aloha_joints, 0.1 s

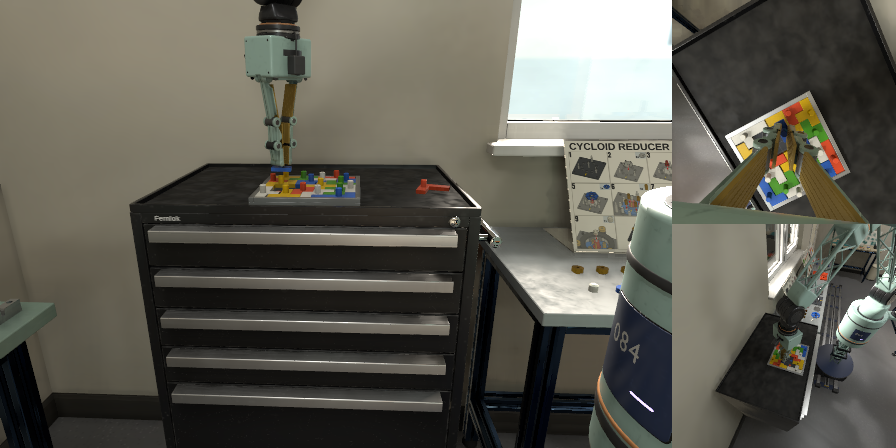R joints 42 40 101 0 38 -6, 624 -527 82, 2 -2 -100, -59 -81 0, 11. Torso joints 217. Base. Camera 454 425 232, 5 -95 -31, -100 -5 0
[0.726, 0.697, 1.756, 0.000, 0.662, -0.099, 0.06, 0.217, 0.000, 0.000, 0.000]

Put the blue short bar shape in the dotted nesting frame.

[0.716, 0.671, 1.830, 0.000, 0.640, -0.081, 0.00, 0.217, 0.000, 0.000, 0.000]
